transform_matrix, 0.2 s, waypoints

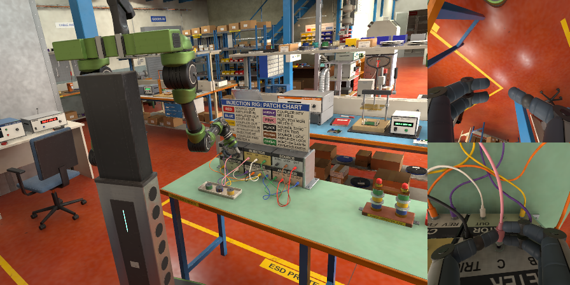R 593 -255 120, 20 7 -98, 15 98 10, 4, tips 0 -9 126, 12 13 130, -12 12 131. L 372 319 135, 25 11 -96, -42 91 0, 27, tips 0 23 129, 12 -21 131, -12 -21 131. Base. Camera -1069 -805 838, 88 35 -33, 34 -94 -9
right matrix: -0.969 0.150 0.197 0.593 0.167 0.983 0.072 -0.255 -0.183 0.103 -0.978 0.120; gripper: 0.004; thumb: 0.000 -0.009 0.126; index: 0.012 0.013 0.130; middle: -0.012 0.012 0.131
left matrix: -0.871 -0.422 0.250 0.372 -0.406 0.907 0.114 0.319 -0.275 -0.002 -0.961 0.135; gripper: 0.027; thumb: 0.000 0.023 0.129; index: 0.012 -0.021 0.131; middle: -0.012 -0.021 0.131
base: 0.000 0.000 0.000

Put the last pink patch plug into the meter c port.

right matrix: -0.969 0.149 0.196 0.601 0.166 0.984 0.072 -0.257 -0.182 0.102 -0.978 0.120; gripper: 0.000; thumb: 0.000 0.004 0.119; index: 0.012 0.001 0.124; middle: -0.012 -0.002 0.123
left matrix: -0.871 -0.422 0.251 0.372 -0.406 0.907 0.114 0.319 -0.275 -0.003 -0.961 0.135; thumb: 0.000 0.023 0.130
